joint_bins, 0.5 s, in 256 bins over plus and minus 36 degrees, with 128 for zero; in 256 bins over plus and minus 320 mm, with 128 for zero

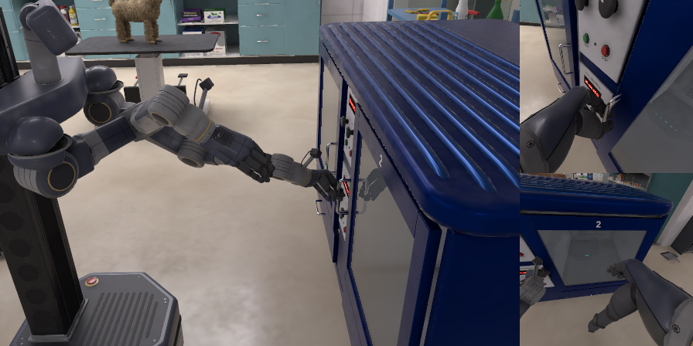R joints -57 94 61 110 -63 -90 -11, 519 -136 873, 24 45 -86, 89 -45 2, 96, tips 15 -12 123, 21 106 124, 4 106 125, -13 107 122, -28 104 102. L joints 1 60 -47 37 -11 -57 128, 793 147 615, 68 -25 -70, -34 -94 0, 7, tips 15 -38 124, 21 -55 126, 4 -64 125, -12 -53 121, -28 -53 109. Torso joints 286. Camera 558 -1093 1353, -1 89 -46, 100 0 -2

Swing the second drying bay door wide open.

128 128 128 129 128 128 128 255 128 128 128 128 128 128 128 128 128 128 128 128 128 128 128 138 107 126 175 116 94 135 0 129 122 125 128 131 127 128 130 127 128 128 128 128 127 128 128
